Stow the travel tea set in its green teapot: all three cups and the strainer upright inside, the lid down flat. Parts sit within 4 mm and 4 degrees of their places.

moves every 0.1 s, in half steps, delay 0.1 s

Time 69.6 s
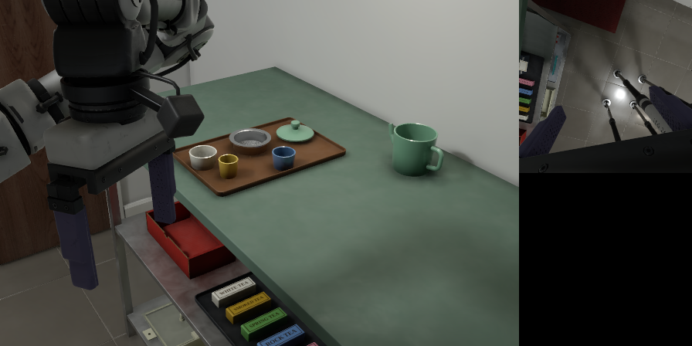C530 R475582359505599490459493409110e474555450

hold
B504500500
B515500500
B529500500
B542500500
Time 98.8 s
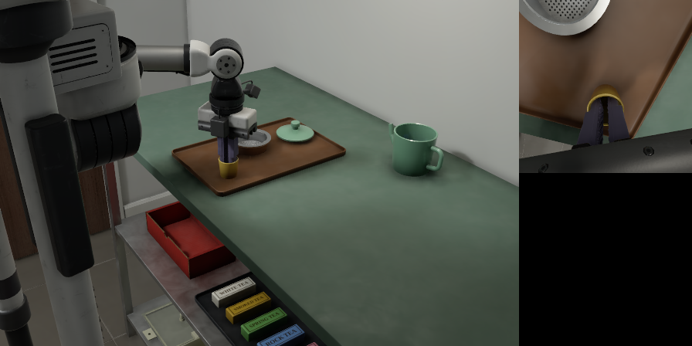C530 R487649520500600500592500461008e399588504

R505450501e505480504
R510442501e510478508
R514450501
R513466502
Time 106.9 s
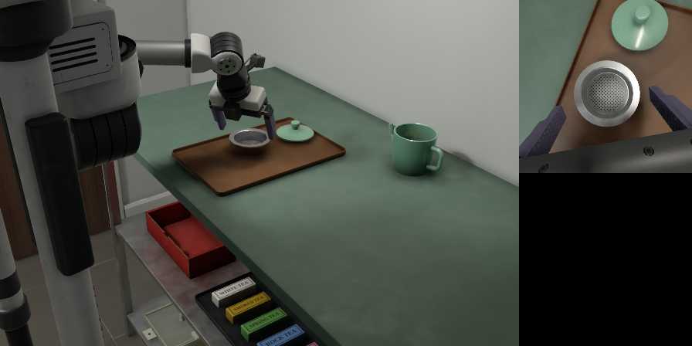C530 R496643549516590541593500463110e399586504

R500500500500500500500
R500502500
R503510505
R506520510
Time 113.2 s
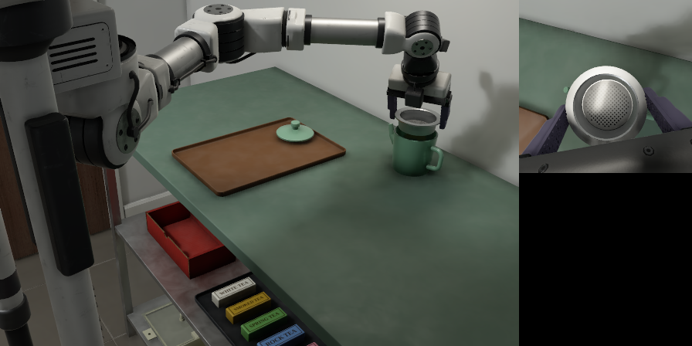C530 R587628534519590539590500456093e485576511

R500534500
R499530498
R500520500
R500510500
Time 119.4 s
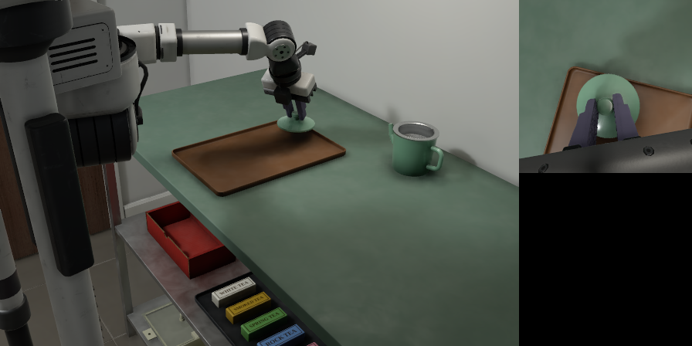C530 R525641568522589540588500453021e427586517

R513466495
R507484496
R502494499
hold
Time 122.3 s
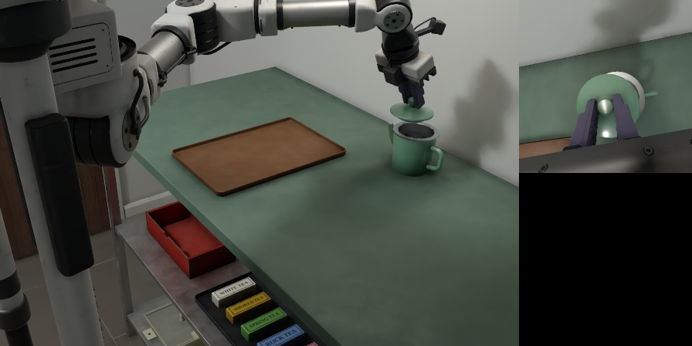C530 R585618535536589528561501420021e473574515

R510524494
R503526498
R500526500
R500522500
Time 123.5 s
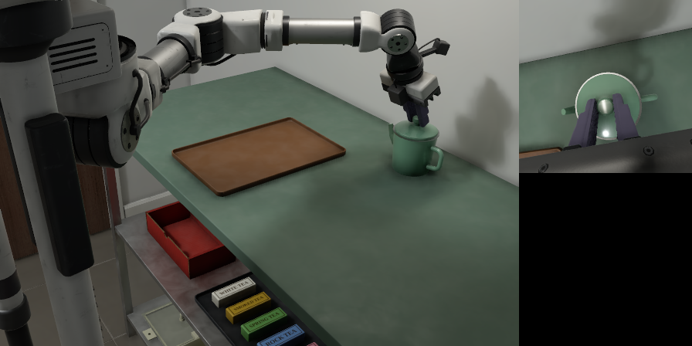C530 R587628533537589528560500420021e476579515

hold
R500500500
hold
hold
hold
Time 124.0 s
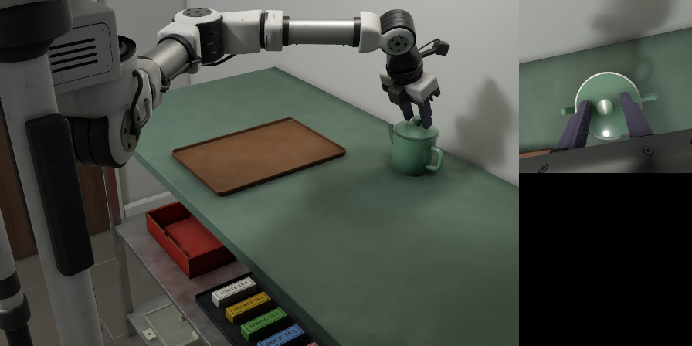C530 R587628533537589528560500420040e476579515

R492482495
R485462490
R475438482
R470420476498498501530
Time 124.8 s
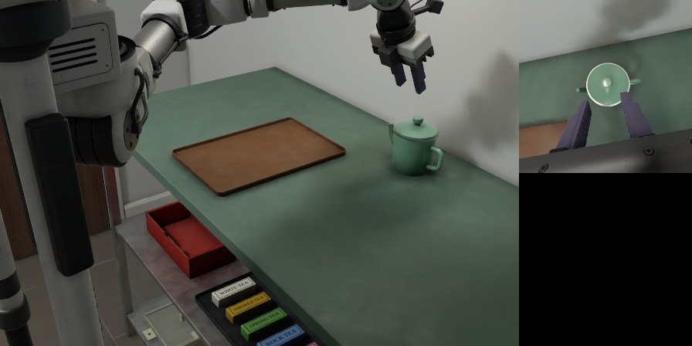C530 R578604527536589528561500420045e469567515

R492480495
R497494499
hold
hold
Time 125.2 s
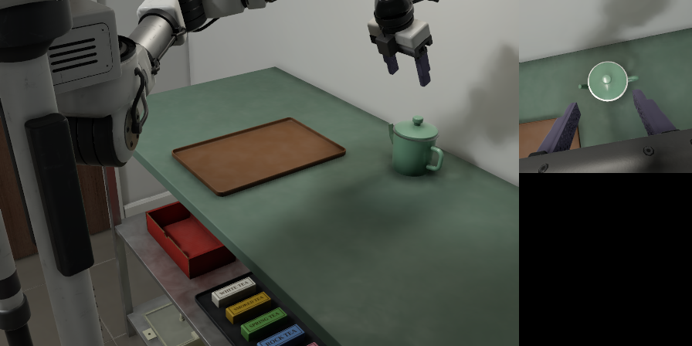C530 R577601526536589528561500420070e467564515

hold
hold
hold
hold
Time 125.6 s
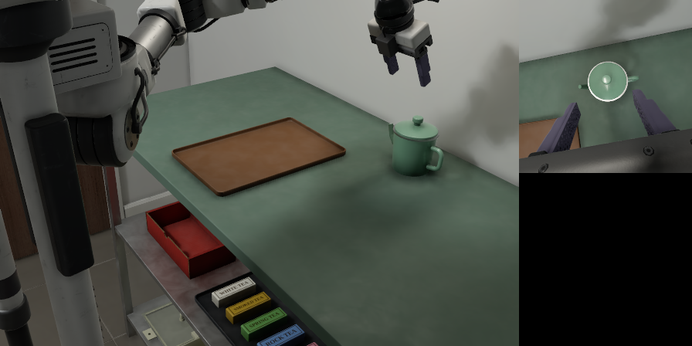C530 R577601526536589528561500420070e467564515

hold
hold
hold
hold
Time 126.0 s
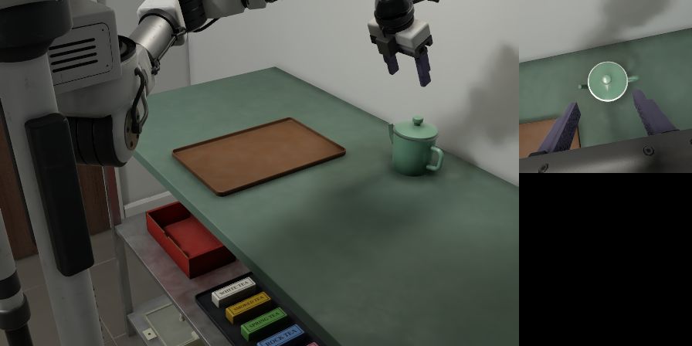C530 R577601526536589528561500420070e467564515

done
